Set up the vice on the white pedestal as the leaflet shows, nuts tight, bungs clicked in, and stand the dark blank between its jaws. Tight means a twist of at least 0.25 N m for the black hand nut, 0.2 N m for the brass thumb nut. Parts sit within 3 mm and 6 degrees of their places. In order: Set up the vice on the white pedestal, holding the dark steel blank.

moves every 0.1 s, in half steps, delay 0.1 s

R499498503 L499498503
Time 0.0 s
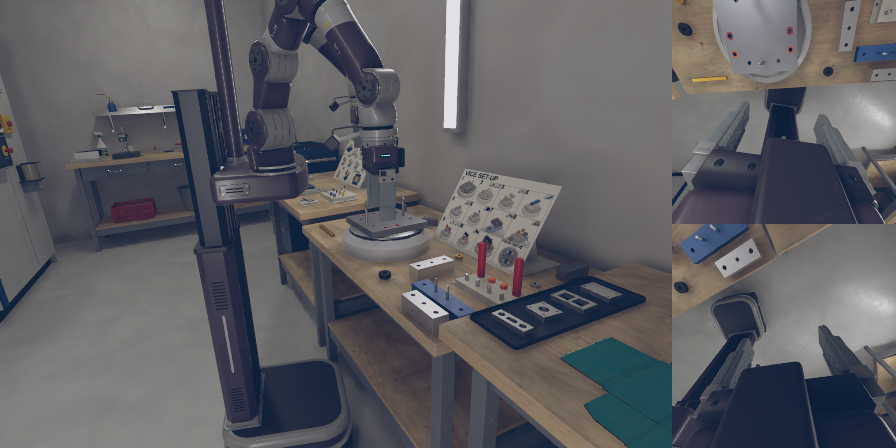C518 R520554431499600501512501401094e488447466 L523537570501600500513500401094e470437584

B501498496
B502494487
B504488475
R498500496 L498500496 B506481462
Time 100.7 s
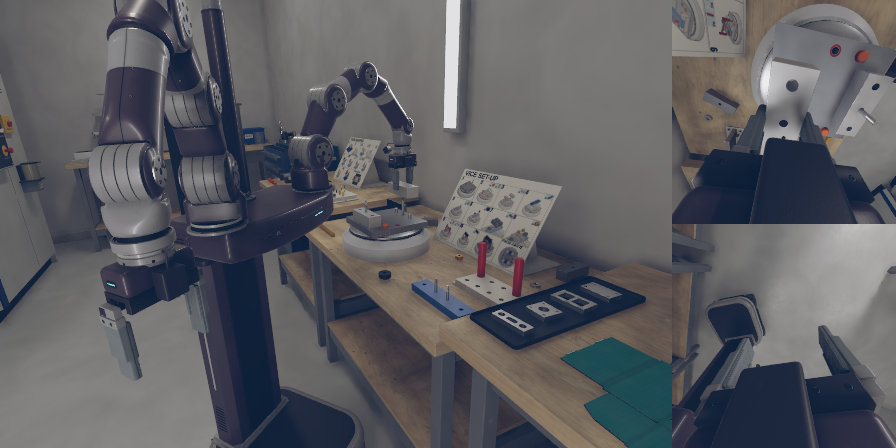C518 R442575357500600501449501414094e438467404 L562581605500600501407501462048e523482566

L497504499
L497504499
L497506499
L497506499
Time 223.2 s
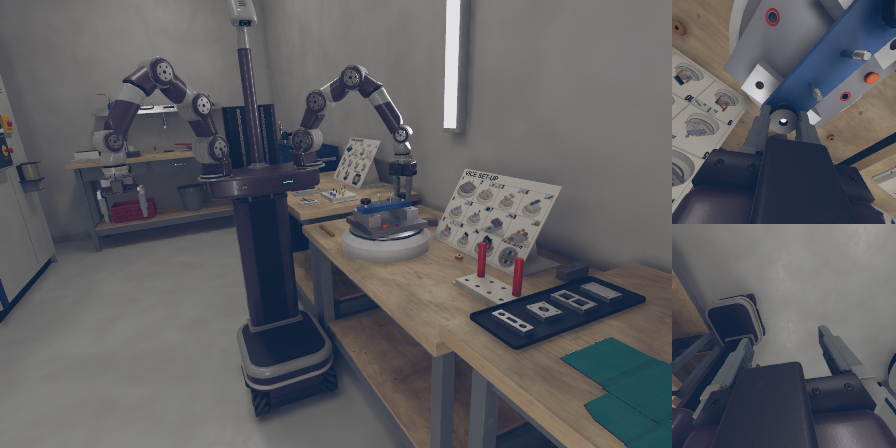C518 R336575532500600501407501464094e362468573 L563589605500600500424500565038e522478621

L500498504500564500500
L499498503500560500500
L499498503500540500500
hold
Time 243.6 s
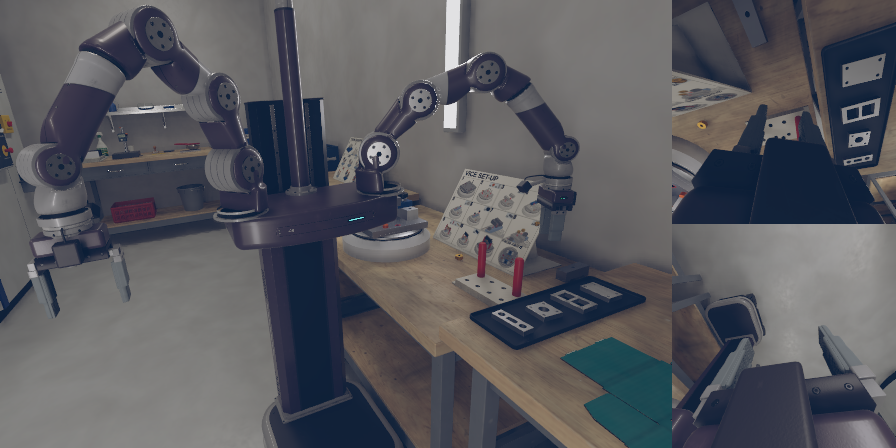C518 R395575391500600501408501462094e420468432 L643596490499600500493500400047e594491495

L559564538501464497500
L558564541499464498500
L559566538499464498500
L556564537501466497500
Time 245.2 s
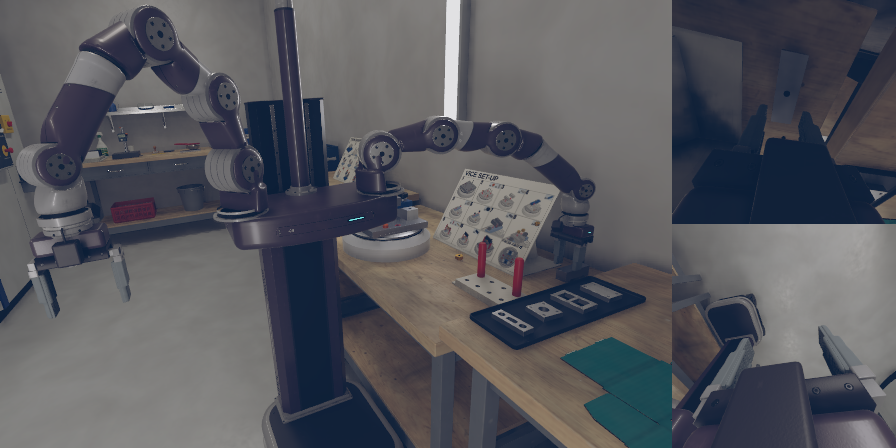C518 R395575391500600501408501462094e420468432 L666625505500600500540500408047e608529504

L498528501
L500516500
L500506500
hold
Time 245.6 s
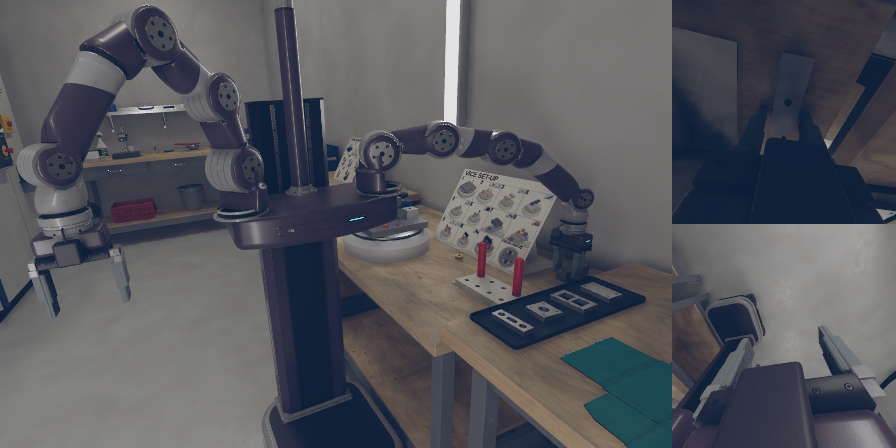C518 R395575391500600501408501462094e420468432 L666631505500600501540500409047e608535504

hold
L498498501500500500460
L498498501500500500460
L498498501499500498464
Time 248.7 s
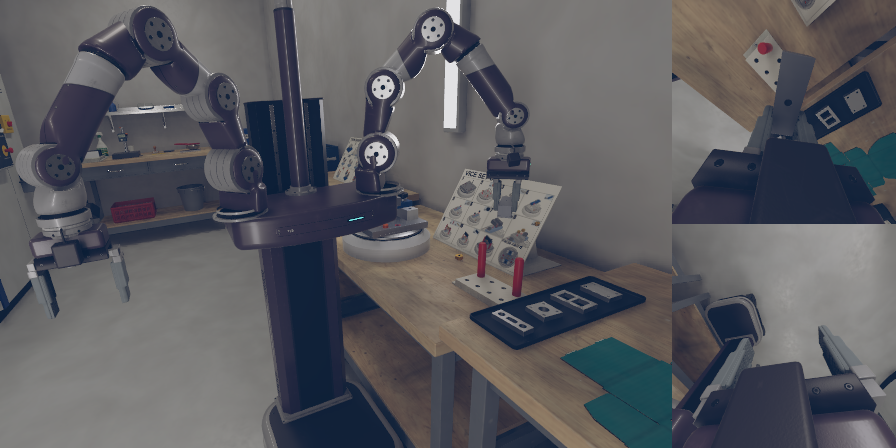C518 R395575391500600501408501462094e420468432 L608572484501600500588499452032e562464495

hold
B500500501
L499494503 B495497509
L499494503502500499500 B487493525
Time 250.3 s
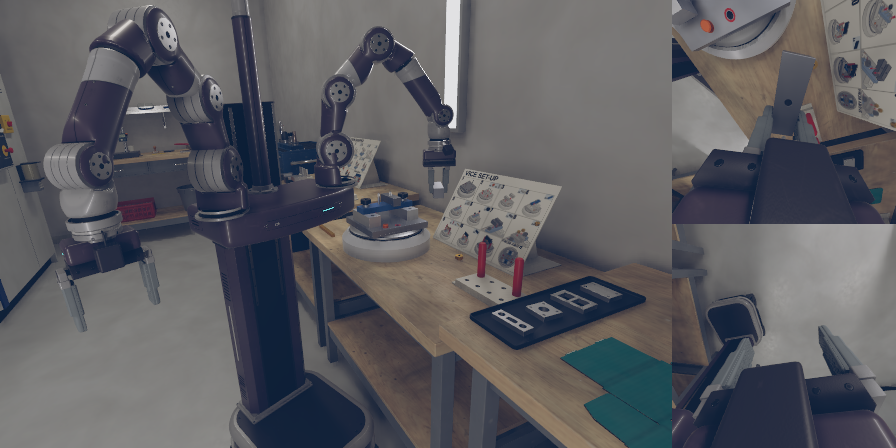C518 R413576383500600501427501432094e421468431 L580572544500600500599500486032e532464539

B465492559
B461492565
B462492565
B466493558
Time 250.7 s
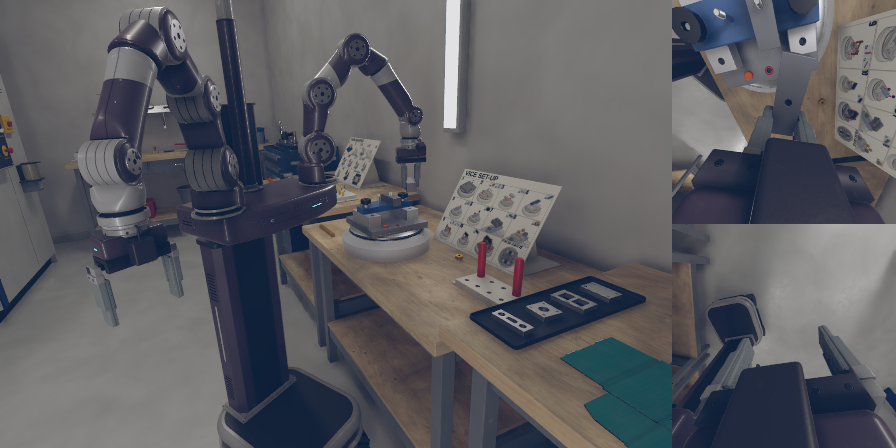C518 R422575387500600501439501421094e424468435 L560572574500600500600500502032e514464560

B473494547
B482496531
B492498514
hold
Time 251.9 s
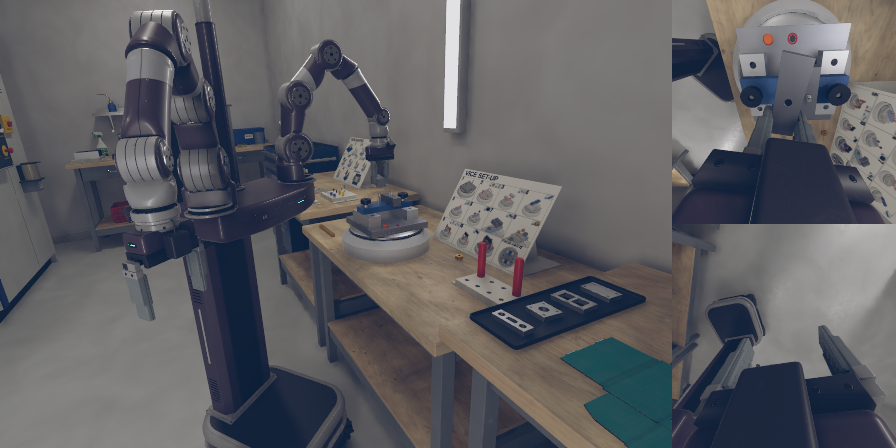C518 R431575390500600501451501413094e425468438 L540572595500600500599500517032e497464575

L500506485502486499500
L499514477500478500500
L500516474500476500500
L502514478502480499500
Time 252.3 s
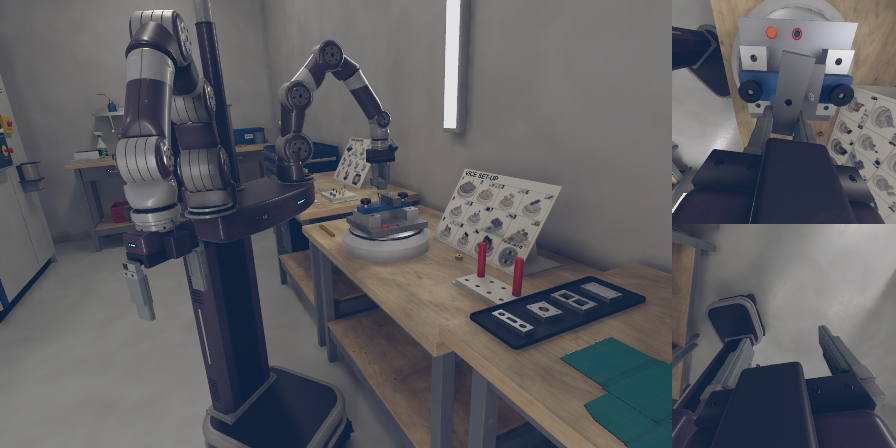C518 R431575390500600501451501413094e425468438 L541574592500600500596500526032e499465574

L500508485502486499500
L499502492500492500500
hold
L498494501503500501500
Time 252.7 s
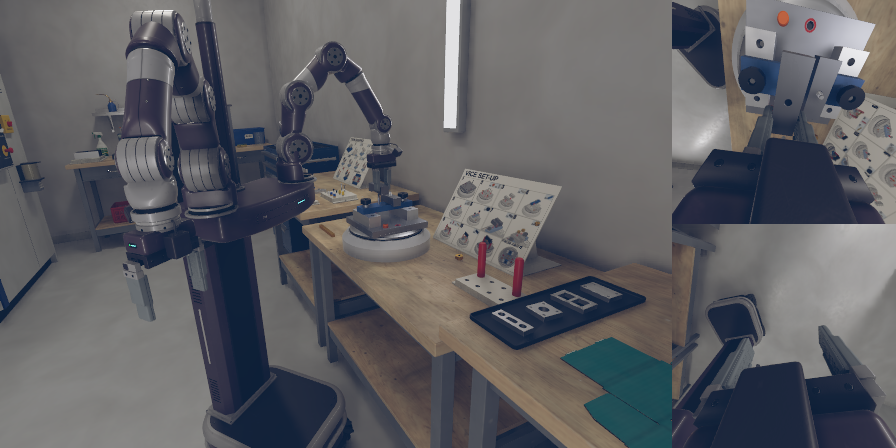C518 R431575390500600501451501413094e425468438 L541577588501600500593500537032e500466573

L496494502503500501500
hold
hold
L499498503
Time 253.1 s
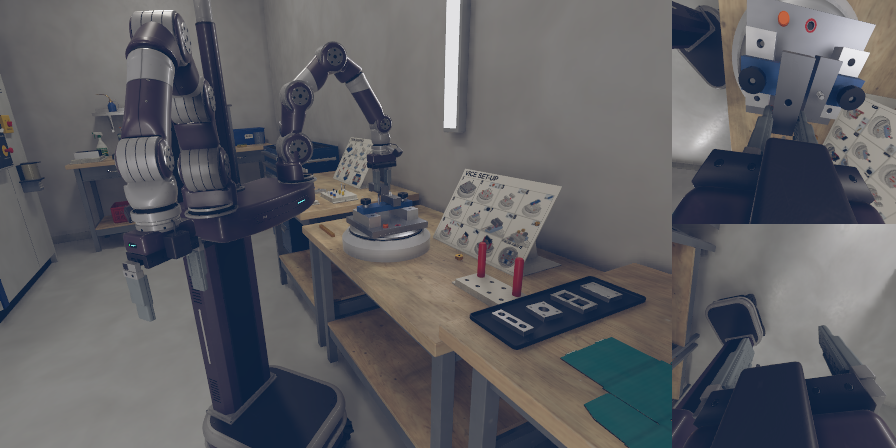C518 R431575390500600501451501413094e425468438 L541577588500600500593500537032e500466573

L499502503503500501500
L496504502
L496506502
L498506501
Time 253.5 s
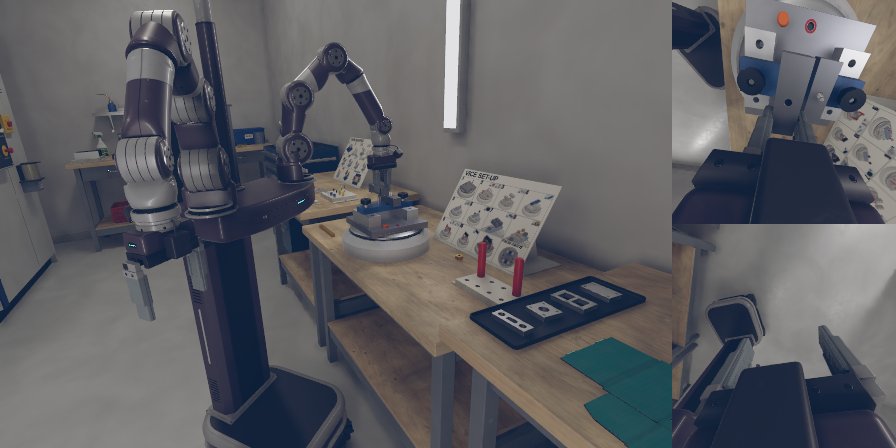C518 R431575390500600501451501413094e425468438 L541579588500600501593500537032e501466573

L498504501
L498504501
L496504502
L496506502
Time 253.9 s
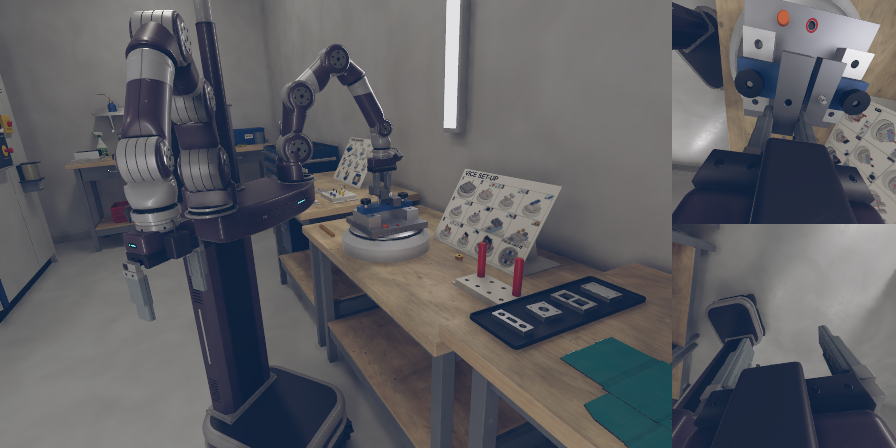C518 R431575390500600501451501413094e425468438 L541581588500600501593500537032e503468574

L498506501
L498506501
L498504501
L496504502
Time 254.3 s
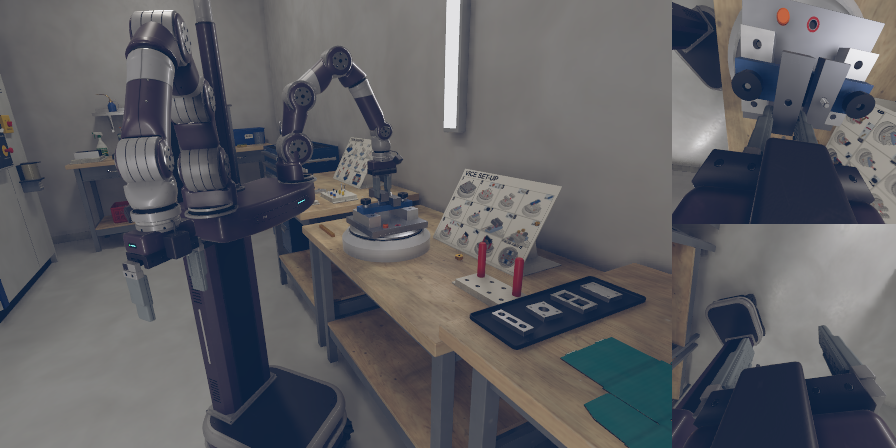C518 R431575390500600501451501413094e425468438 L541584588500600501593500537032e505469574

L496504502
L498506501
L498506501503498501500
L496504502
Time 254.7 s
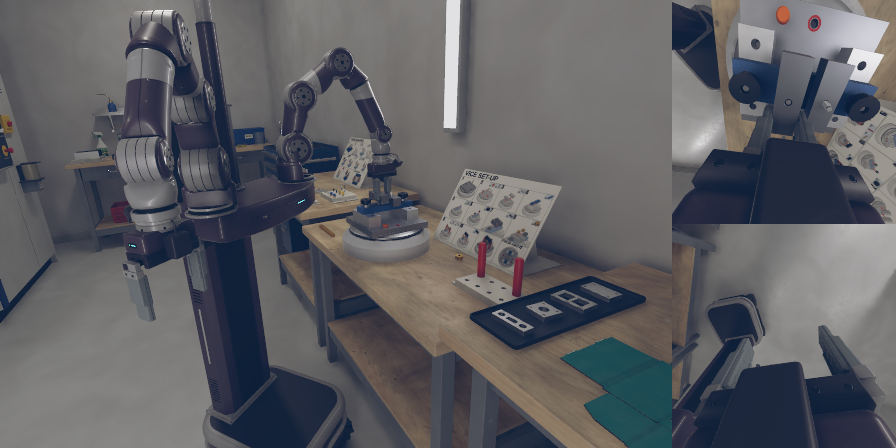C518 R431575390500600501451501413094e425468438 L541586588500600501593500537032e506470575

L496504502
L496506502
L496506502
L496504502
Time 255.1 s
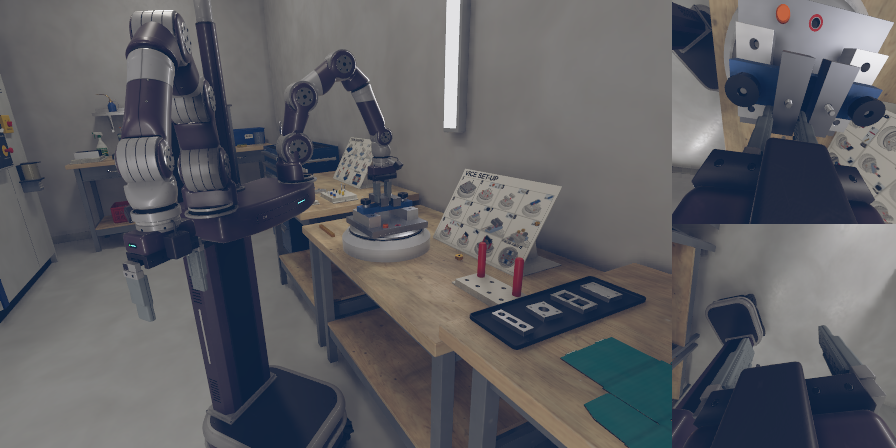C518 R431575390500600501451501413094e425468438 L541588588500600501593499538032e508472575

L496504502
hold
L498494501
hold
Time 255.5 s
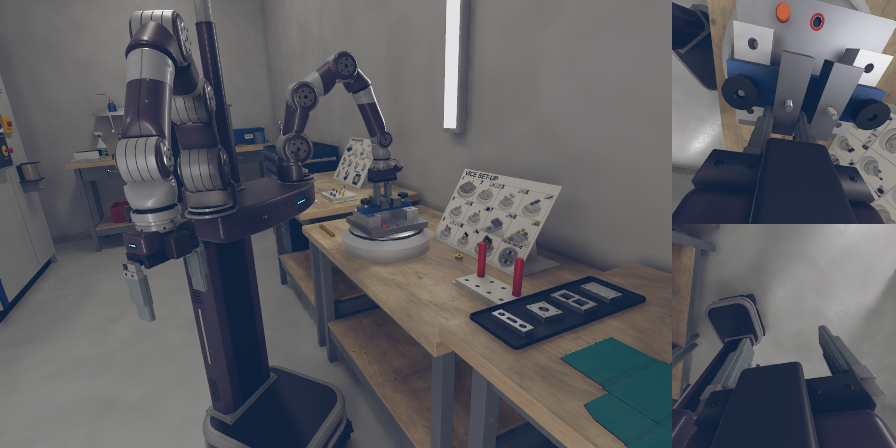C518 R431575390500600501451501413094e425468438 L541590588500600501593500538032e509473576

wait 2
L496494502
hold
L496494502502500499510
L496498502500500500507
hold
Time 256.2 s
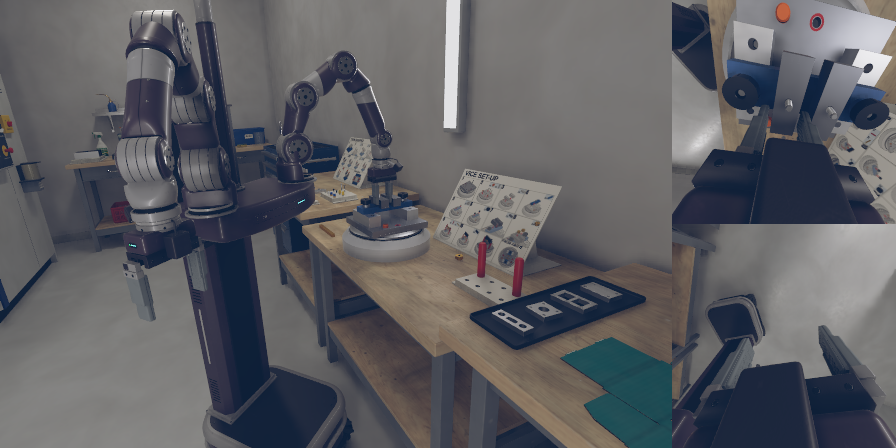C518 R431575390500600501451501413094e425468438 L541590588500600501593499538041e508472576

hold
hold
hold
hold
L498474501
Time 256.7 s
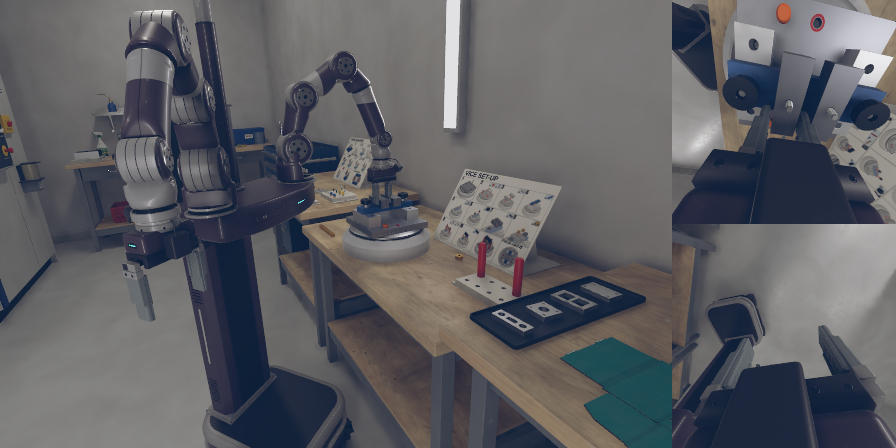C518 R431575390500600501451501413094e425468438 L541590589500600501593500538039e508473576

L499450503
L500436515500496500500
L500436532500492500500
L504454563500486500500
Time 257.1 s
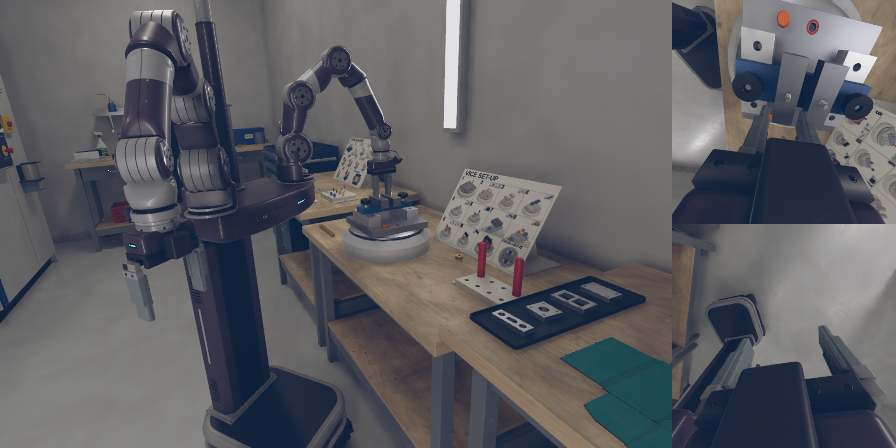C518 R431575390500600501451501413094e425468438 L541581590500600501592499539039e503468574

L508480592498480501500
L507506607498476501500
L507524607501476502500
L507532605503476501500
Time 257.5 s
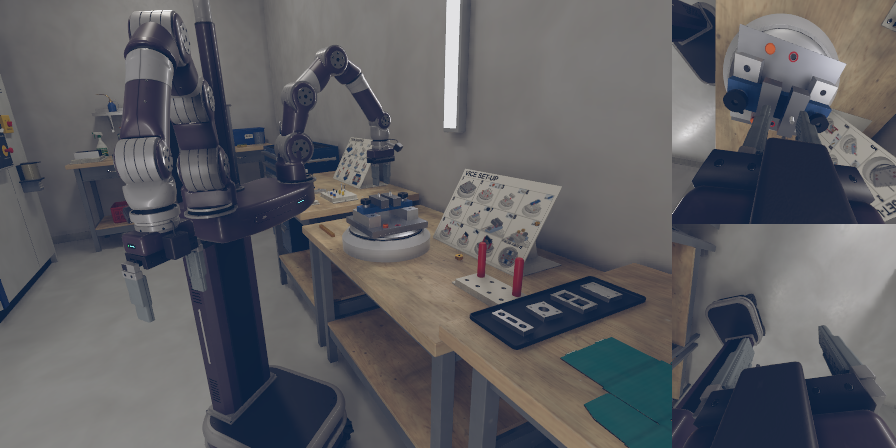C518 R430575390500600501451501413094e425468438 L542576607500600500586500551039e502468582

L506538604502476499500
L504544600502478499500
L506550599502478499500
L507558595504480498500
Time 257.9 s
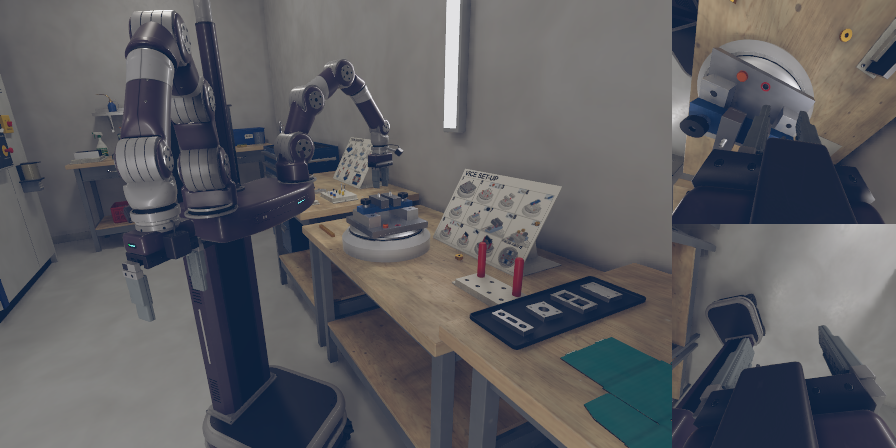C518 R431575390500600501451501413094e425468438 L544584628500600500576501565039e507478596

L503566587504480498500
L502574579502482499500
L504580574502482499500
L504584572504484498500
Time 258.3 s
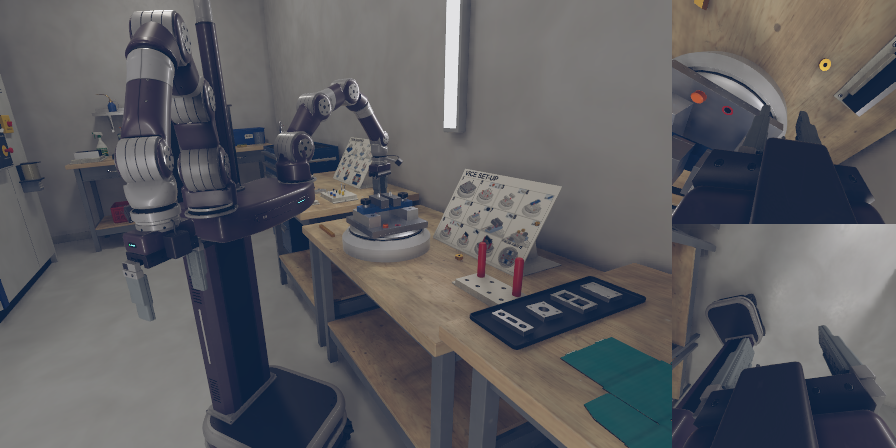C518 R431575390500600501451501413094e425468438 L545597647500600500566501575039e512493610

L504582572504484498500
L503582570502484499500
L504578568502484499500
L501564556504488498500
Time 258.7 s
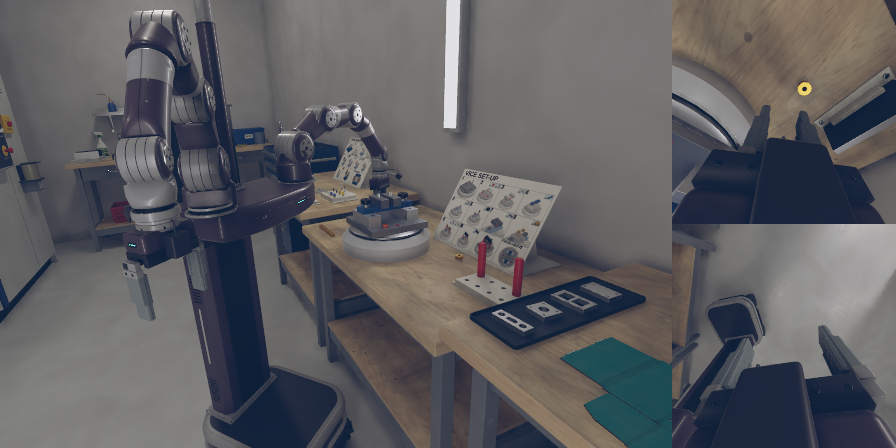C518 R431575390500600501451501413094e425468438 L546615662499600499557501582039e514514620

L501546539504492498500
L499524520
hold
L498500501502498499500
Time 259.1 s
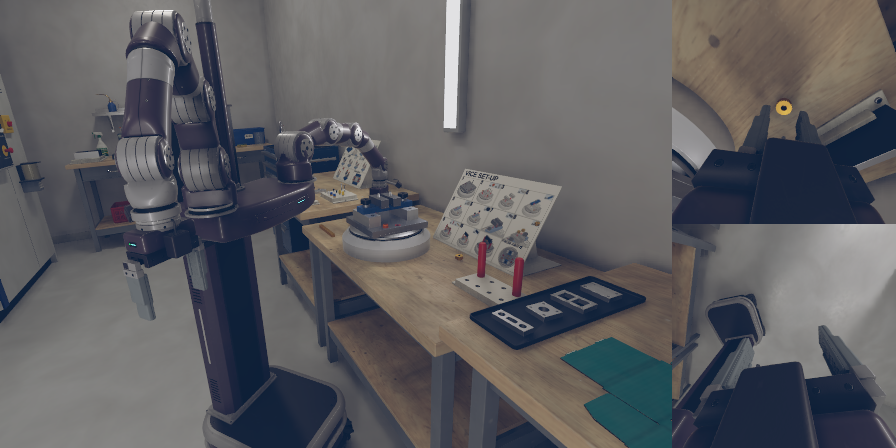C518 R431575391500600501451501413094e425468438 L547625671499600500551500586039e514530624

hold
hold
L499512498
L501528497499498498500
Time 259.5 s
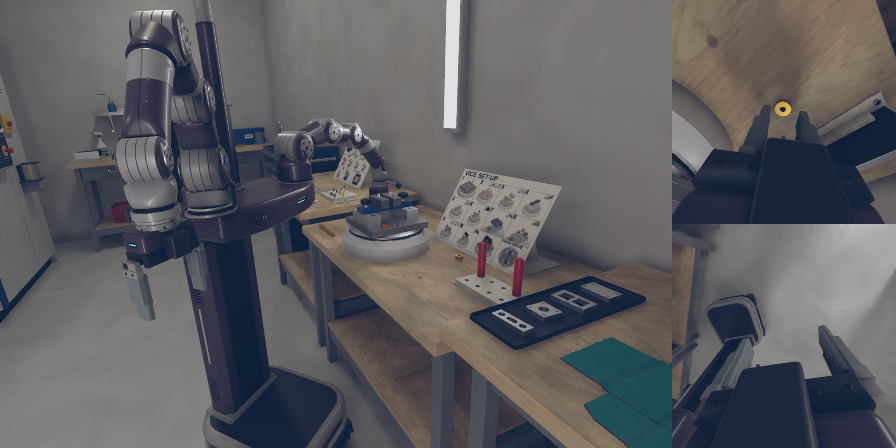C518 R431575390500600501451501413094e425468438 L547626671500600501550500586039e514530624

L499534498
L499530498
L499520498
L499510498
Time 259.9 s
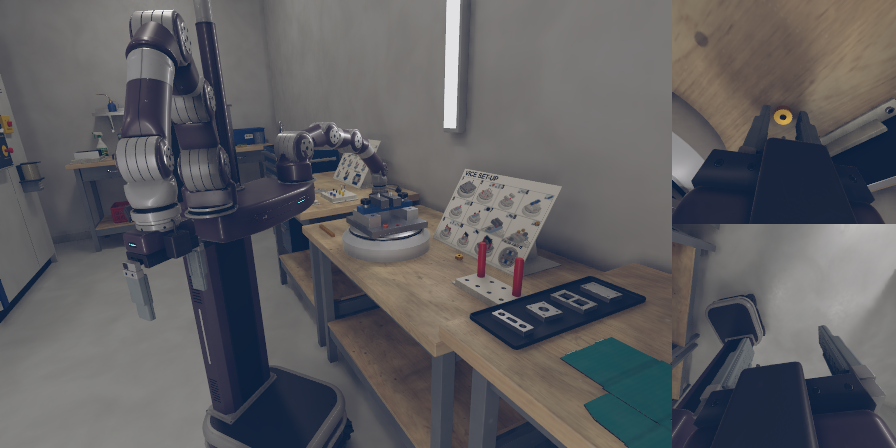C518 R431575390500600501451501413094e425468438 L547632671500600500549500587039e514536624

hold
hold
hold
L500498500500500500461
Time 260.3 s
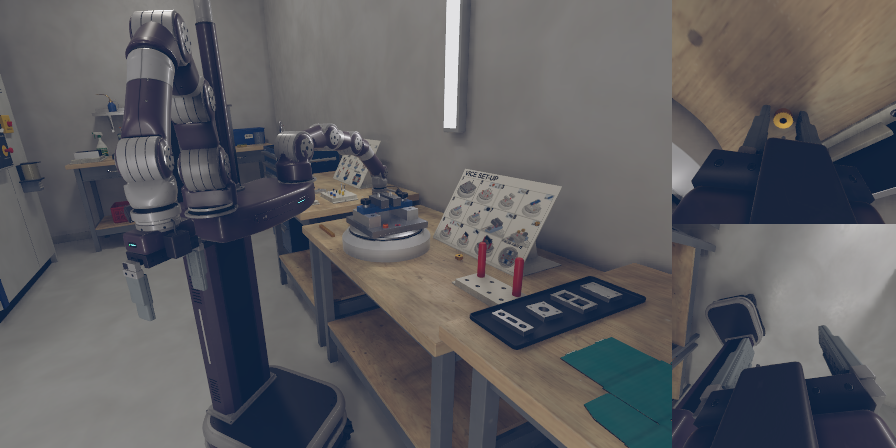C518 R431575390500600501451501413094e425468438 L547634671500600500550500587039e514537624

hold
hold
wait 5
L498498496
hold
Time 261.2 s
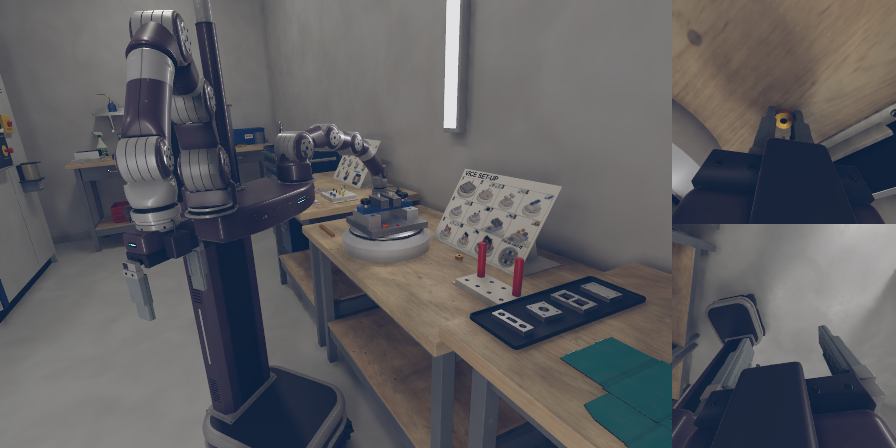C518 R431575390500600501451501413094e425468438 L547634671500600500550500587024e514538624

hold
hold
L498472496
L500444489
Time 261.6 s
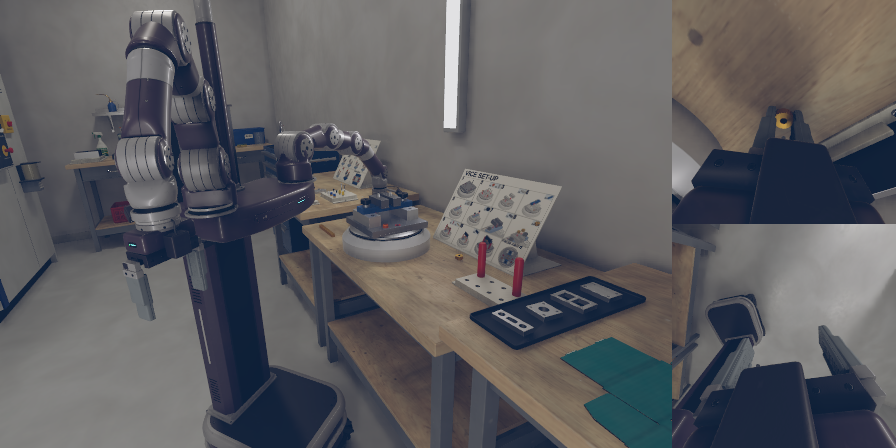C518 R431575390500600501451501413094e425468438 L547634671500600500550500587024e514537624

L500424470500492500500
L500418448500484500500
L502414432500480500500
L502416421498476501500
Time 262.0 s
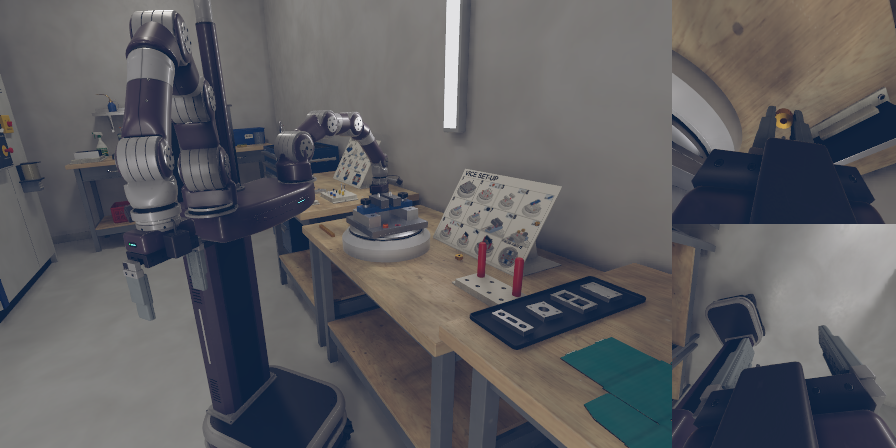C518 R431575390500600501451500413094e425468438 L547618663501600501543498590024e514519621

L502418415498474501500
L502416415498476501500
L502418415496476502500
L502418415496474502500
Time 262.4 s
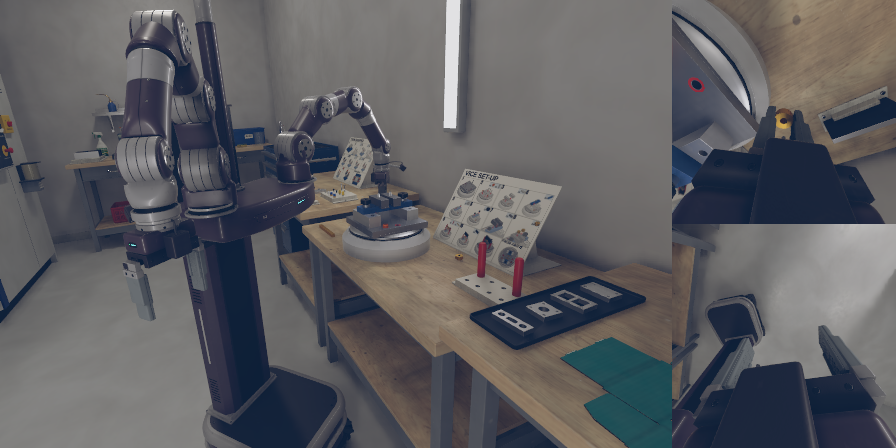C518 R431575390500600501451500413094e425468438 L548601646501600502526498597024e514497610

L502418415498474501500
L502420415498476501500
L504428410496474502500
L503438403496472502500
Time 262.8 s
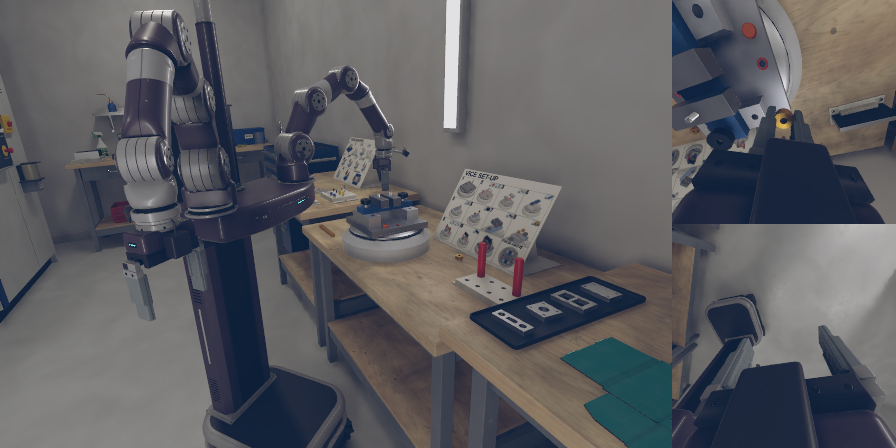C518 R431575390500600501451500413094e425468438 L549585628501600501507499600024e510481597

L503460397498470501500
L502482395498468501500
L503496412498474501500
L502502436498482501500
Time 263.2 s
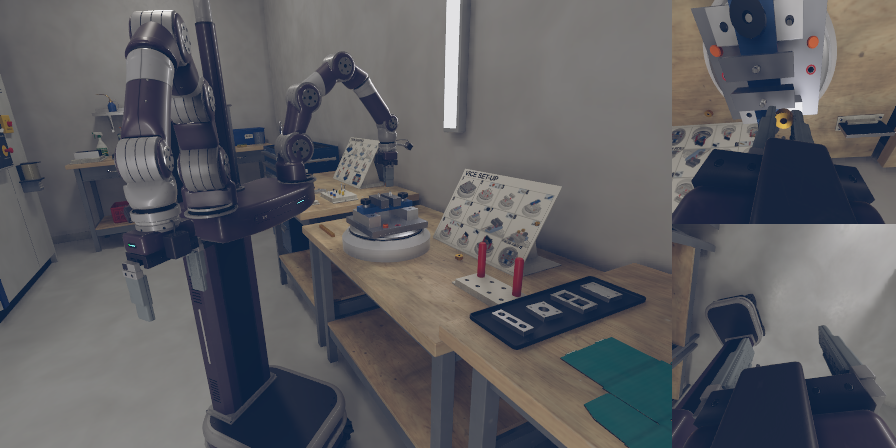C518 R431575390500600501451501413094e425468438 L550578606500600501485499599024e507472583

L502502467498490501500
L500500489
hold
hold
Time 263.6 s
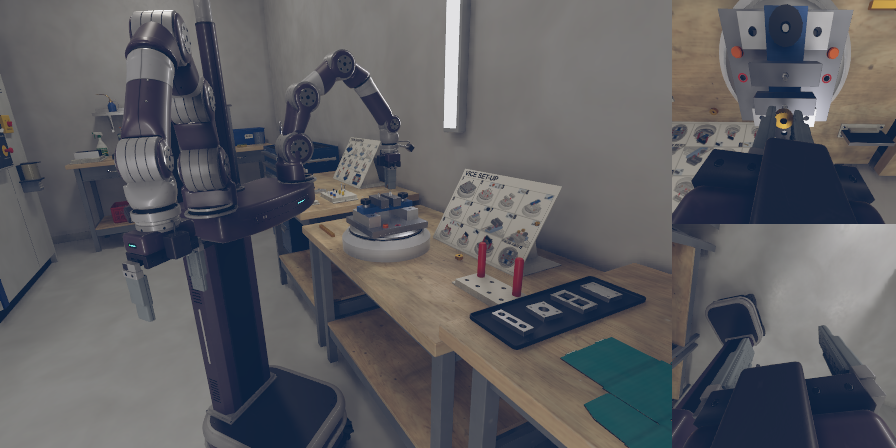C518 R431575390500600501451501413094e425468438 L550579600500600500479500598024e507471579

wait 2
L501504502499500498500
L499508503
L499510503501500497500
L498508501
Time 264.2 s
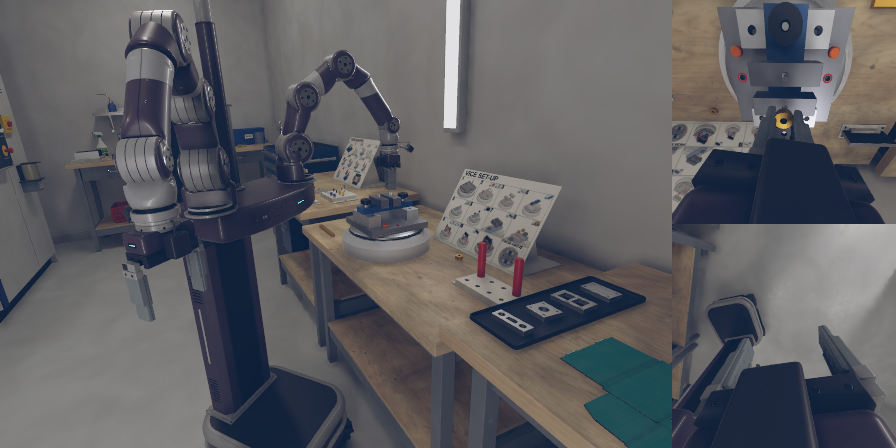C518 R431575390500600501451501413094e425468438 L550580600501600500479500598024e507471580

L500508500
L500510500
L498510501
L498508501
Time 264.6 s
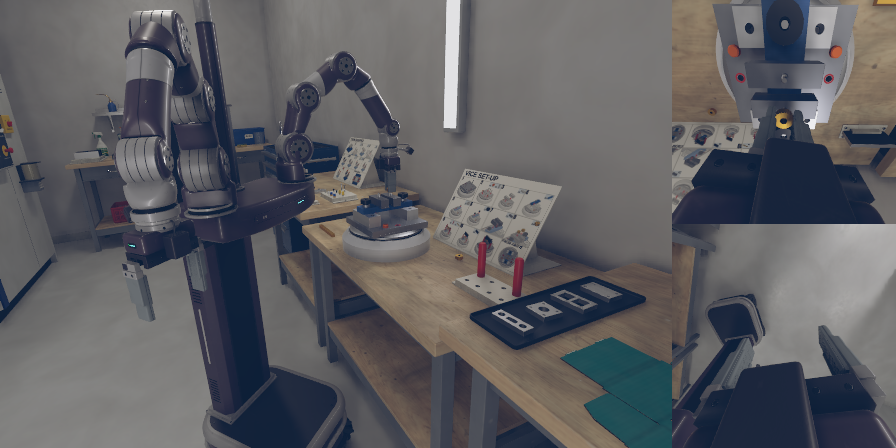C518 R431575390500600501451501413094e425468438 L550582600501600501479500598024e508472580

L498508501
L500508500
L500506500
L498498501
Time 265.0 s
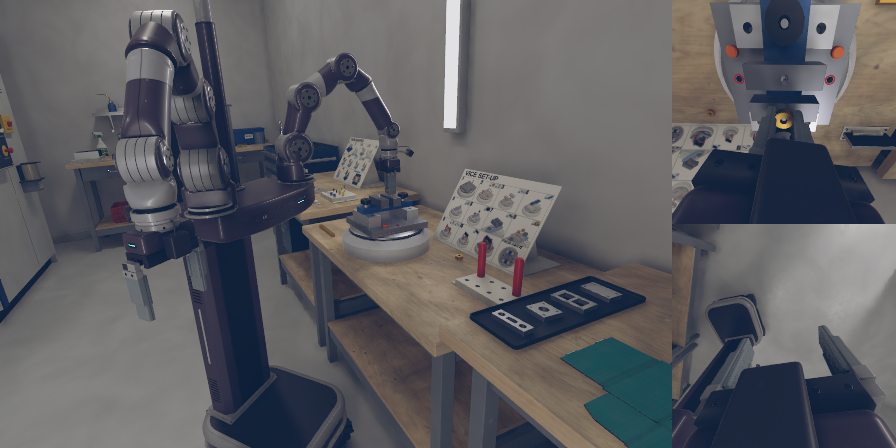C518 R431575390500600501451501413094e425468438 L550584600501600500479500598024e509473581

hold
hold
hold
hold
hold
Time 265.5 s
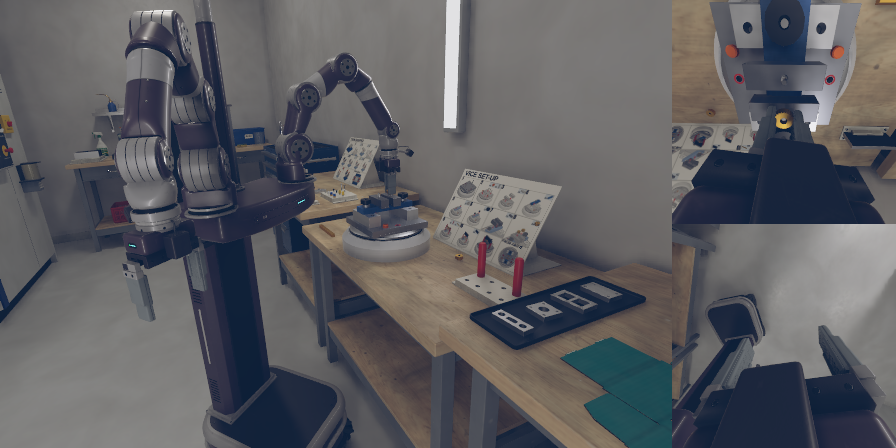C518 R431575390500600501451501413094e425468438 L550584600502600501479500598024e509473581

L500498500500546500500
L500498500500592500500
L498498501500610500500
L498498501502612499500
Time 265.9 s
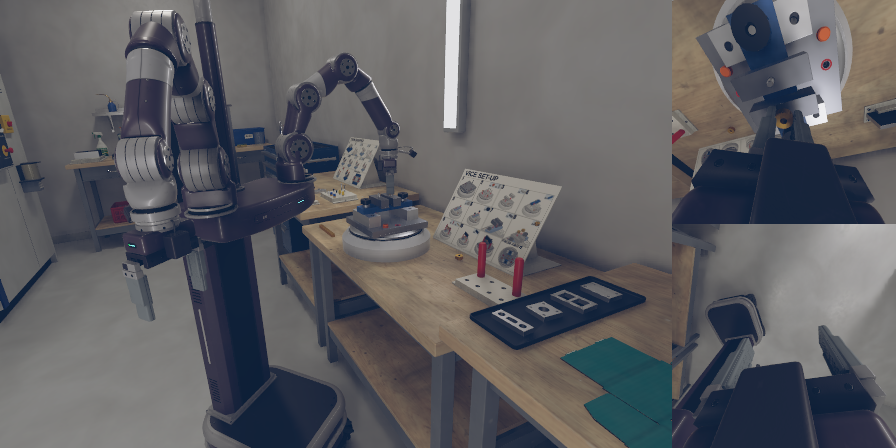C518 R431575390500600501451501413094e425468438 L550584600501600500522500597024e509473581

L498498501502612499500
L498498501502612499500
L498498501502612499500
L498498501502612499500
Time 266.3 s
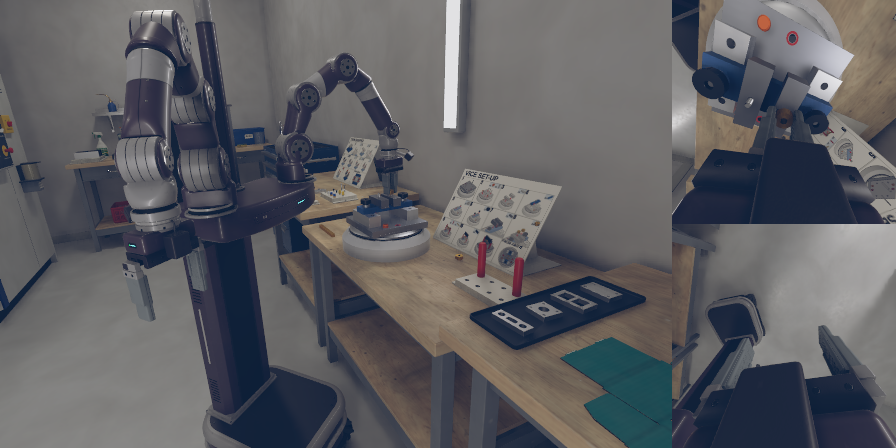C518 R431575390500600501451501413094e425468438 L550584600501600500587499549024e509473581

L499498503502612499500
L499498503502612499500
L499498503502612499500
L499498503502612499500
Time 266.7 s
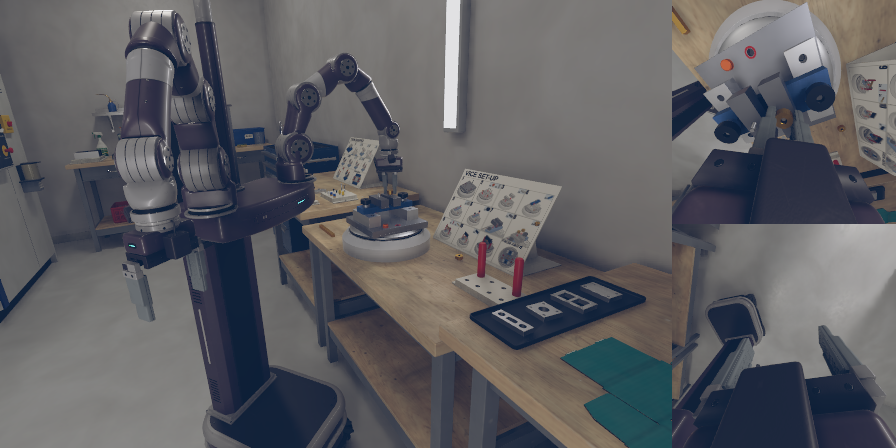C518 R431575390500600501451501413094e425468438 L550584600501600500595499468024e509473581

L501498502502612499500
L501498502502612499500
L501498502502612499500
L501498502502612499500
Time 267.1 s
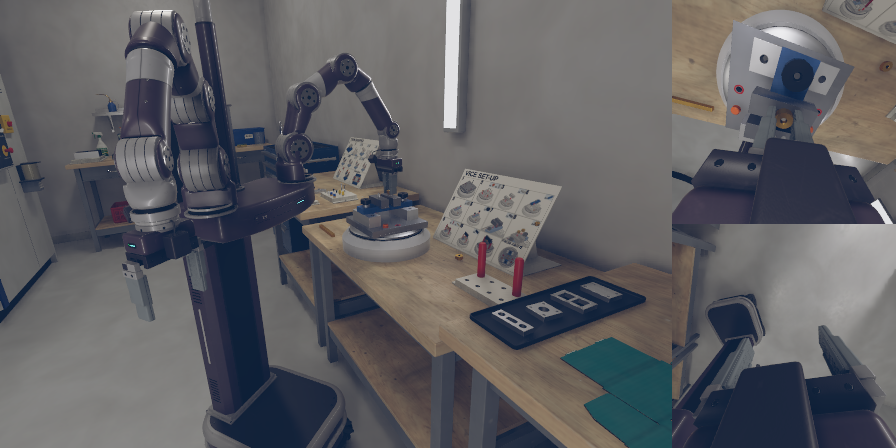C518 R431575390500600501451501413094e425468438 L550584600501600500540499408024e509473581

L501498502502612499500
L501498502502612499500
L501498502502612499500
L501498502502614499500
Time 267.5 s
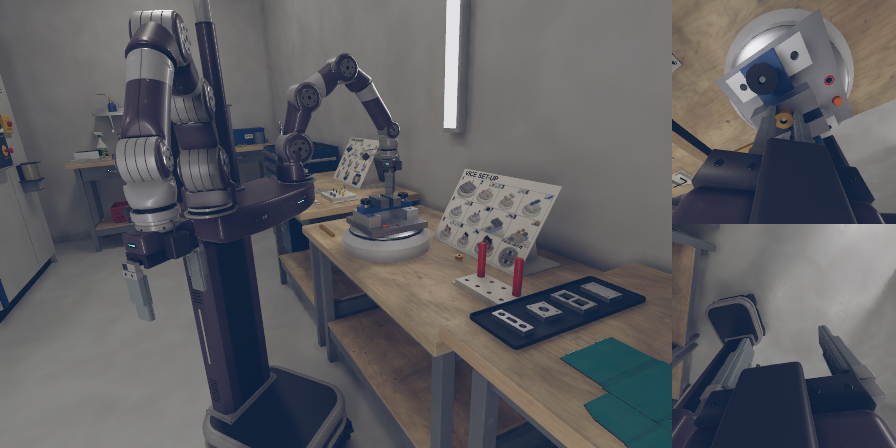C518 R431575390500600501451501413094e425468438 L550584600501600500459500409024e509474581

L501498502504612498500
L501500502503612497500
L500500500501612497500
L500500500502612499500
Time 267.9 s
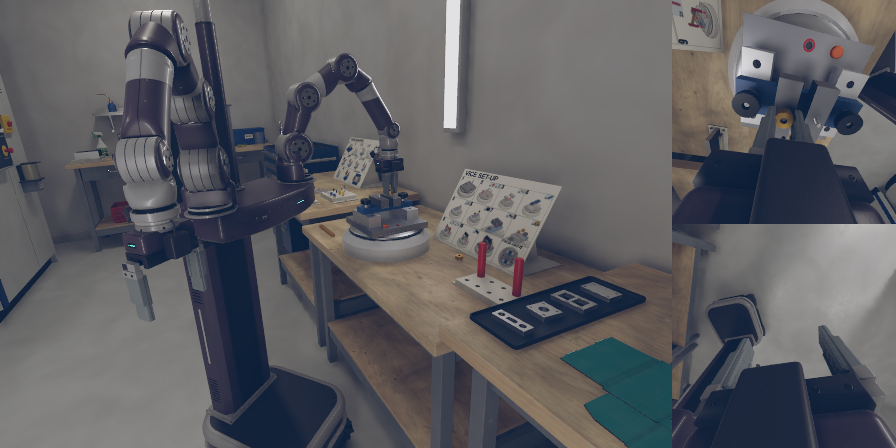C518 R431575390500600501451501413094e425468438 L550584600501600500405501470024e509474581

L500500500502612499500
L500500500500612500500
L500500500500612500500
L500500500501604497500
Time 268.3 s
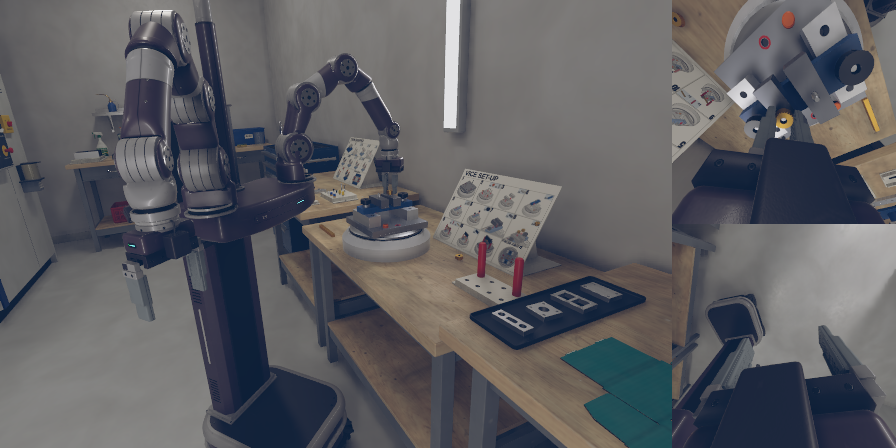C518 R431575390500600501451501413094e425468438 L550584600501600500414500551024e509474581

L500500500499566498500
L500500500500524500500
hold
hold
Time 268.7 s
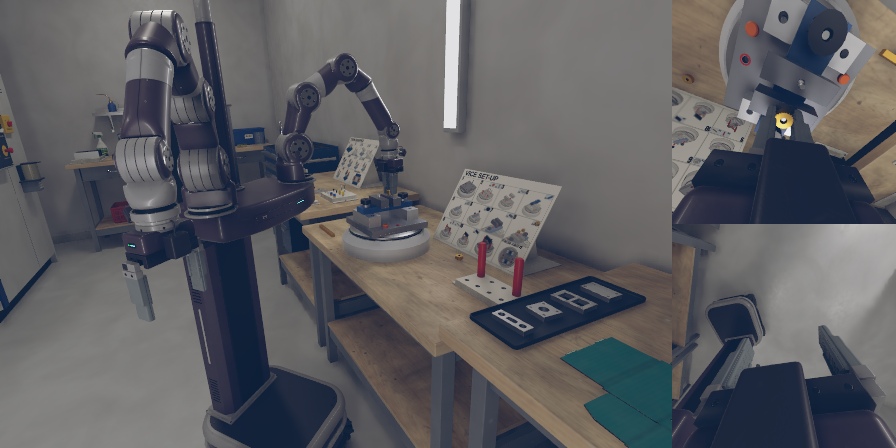C518 R431575390500600501451501413094e425468438 L550584600501600500441500580024e509474581

L500500500500498500510
hold
hold
L498498501
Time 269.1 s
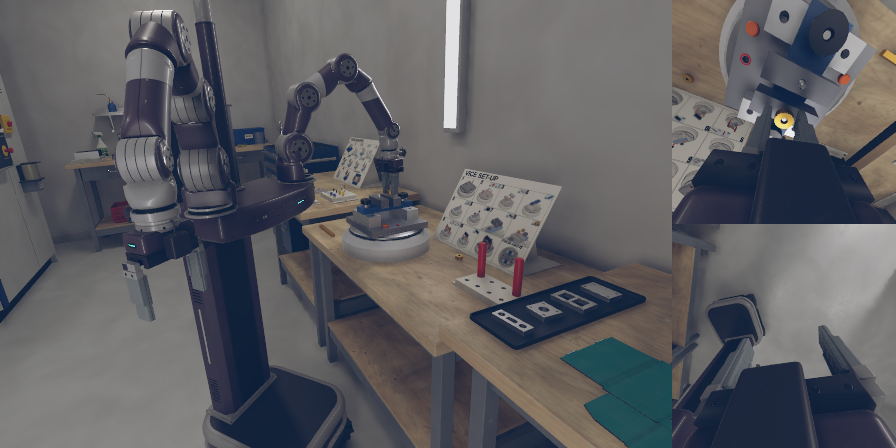C518 R431575390500600501451501413094e425468438 L550584600501600501440500580034e509474581

L498498501500492500500
L498498501500452500500
L498498501498406501500
L498498501497382499500
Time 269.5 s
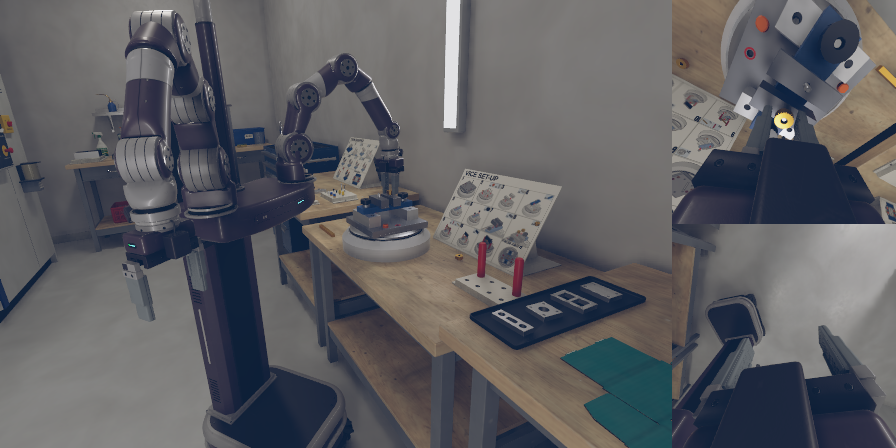C518 R431575390500600501451501413094e425468438 L550584600501600501423501563034e509474580

L500500500499378498500
L498500501500380500500
L498498501498380501500
L498498501498380501500
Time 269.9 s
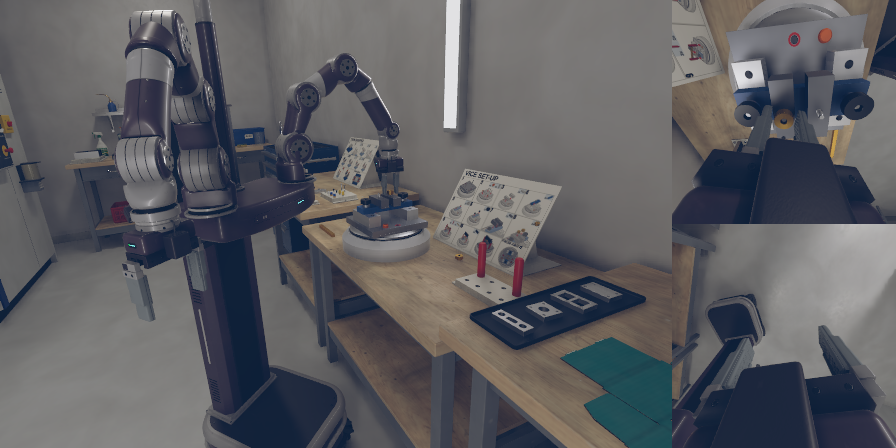C518 R431575390500600501451501413094e425468438 L550584600502600500402502479034e509474581

L500498500498380501500
L500500500498380501500
L498500501498378501500
L498498501500378500500
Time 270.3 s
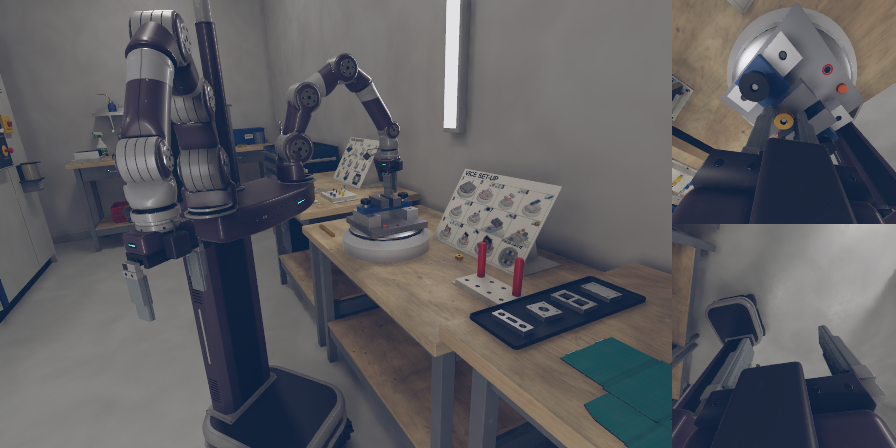C518 R431575390500600501451501413094e425468438 L550584600501600500456501410034e509474581

L498498501500380500500
L500500500498380501500
L498500501497380499500
L498498501497380499500
